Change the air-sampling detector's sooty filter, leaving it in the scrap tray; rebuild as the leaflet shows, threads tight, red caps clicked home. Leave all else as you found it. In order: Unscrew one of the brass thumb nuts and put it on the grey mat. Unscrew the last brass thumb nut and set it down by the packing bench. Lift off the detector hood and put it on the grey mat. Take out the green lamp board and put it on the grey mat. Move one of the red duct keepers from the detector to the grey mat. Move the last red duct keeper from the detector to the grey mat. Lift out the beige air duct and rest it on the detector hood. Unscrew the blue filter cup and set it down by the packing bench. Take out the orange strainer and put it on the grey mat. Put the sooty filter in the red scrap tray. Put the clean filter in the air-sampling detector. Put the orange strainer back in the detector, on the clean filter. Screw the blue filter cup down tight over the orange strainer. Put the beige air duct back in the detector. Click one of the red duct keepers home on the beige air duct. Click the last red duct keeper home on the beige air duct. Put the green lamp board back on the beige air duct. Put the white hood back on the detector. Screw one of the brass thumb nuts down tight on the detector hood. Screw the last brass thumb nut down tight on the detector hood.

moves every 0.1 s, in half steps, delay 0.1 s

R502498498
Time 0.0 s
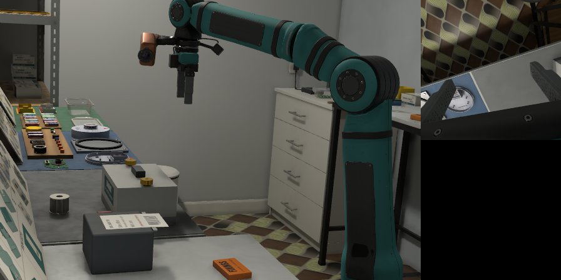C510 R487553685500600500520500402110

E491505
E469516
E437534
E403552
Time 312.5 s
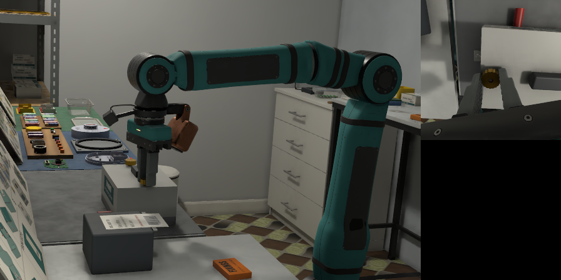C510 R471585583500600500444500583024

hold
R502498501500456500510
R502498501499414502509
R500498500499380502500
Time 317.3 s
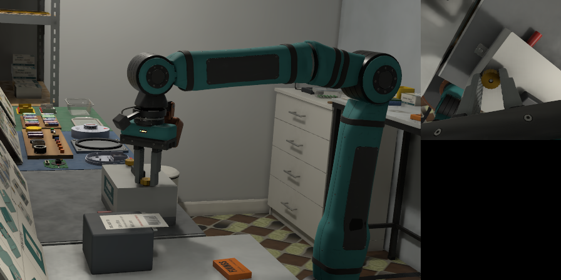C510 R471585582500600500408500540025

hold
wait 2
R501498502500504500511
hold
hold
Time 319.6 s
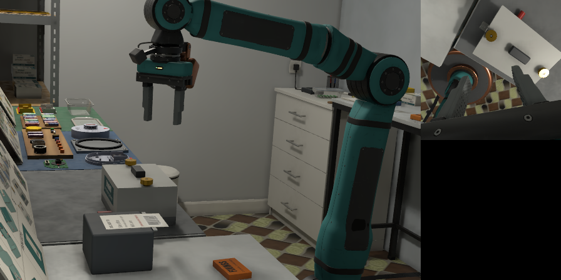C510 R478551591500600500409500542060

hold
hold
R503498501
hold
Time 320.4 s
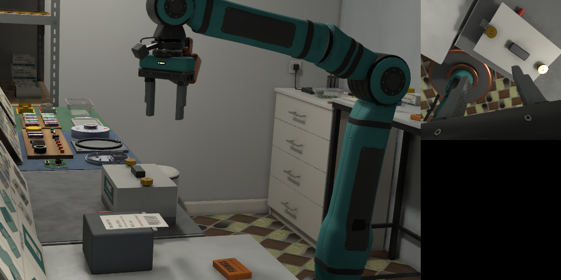C510 R479550592500600500409500542060

hold
hold
hold
hold
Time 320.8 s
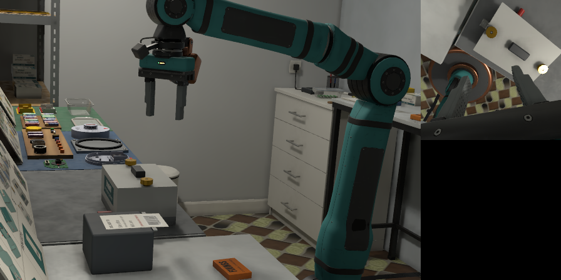C510 R479550592500600500409500542060

done
